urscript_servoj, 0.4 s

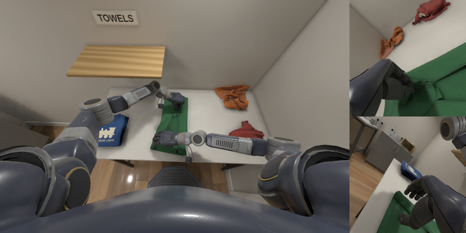R joints 52 44 -128 97 89 -13 -58, 291 79 43, 5 44 -90, 10 89 44, 45, tips 13 16 123, 22 76 126, 3 76 126, -12 77 121, -28 79 110. L joints 13 61 -92 43 121 -47 -80, 554 -32 32, 2 -17 -99, -9 98 -17, 0, tips 15 -40 125, 21 -52 126, 4 -47 126, -12 -47 122, -28 -49 109. Torso joints 631. Base. Head 0 60. Camera 101 0 695, 50 0 -87, 0 -100 0
servoj([0.9090, 0.7695, -2.2264, 1.6958, 1.5595, -0.2331, -1.0204]) # right
rq_move(136) # right
set_thumb([0.013, 0.016, 0.123]) # right
set_index([0.022, 0.076, 0.126]) # right
set_middle([0.003, 0.076, 0.126]) # right
set_ring([-0.012, 0.077, 0.121]) # right
set_little([-0.028, 0.079, 0.110]) # right
servoj([0.2277, 1.0593, -1.5992, 0.7432, 2.1163, -0.8140, -1.3996]) # left
rq_move(255) # left
set_thumb([0.015, -0.040, 0.125]) # left
set_index([0.021, -0.052, 0.126]) # left
set_middle([0.004, -0.047, 0.126]) # left
set_ring([-0.012, -0.047, 0.122]) # left
set_little([-0.028, -0.049, 0.109]) # left
set_torso([0.631])
set_base([0.000, 0.000, 0.0000])
set_head([-0.0015, 1.0456])

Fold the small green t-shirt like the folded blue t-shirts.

servoj([0.8514, 0.8139, -2.2030, 1.7082, 1.4674, -0.2190, -0.8712]) # right
rq_move(137) # right
set_thumb([0.014, 0.017, 0.124]) # right
set_index([0.022, 0.077, 0.126]) # right
set_middle([0.004, 0.076, 0.125]) # right
servoj([0.2275, 1.0589, -1.5991, 0.7429, 2.1163, -0.8140, -1.4006]) # left
set_thumb([0.021, -0.085, 0.098]) # left
set_index([0.019, -0.026, 0.113]) # left
set_middle([0.005, -0.035, 0.118]) # left
set_head([-0.0028, 1.0436])
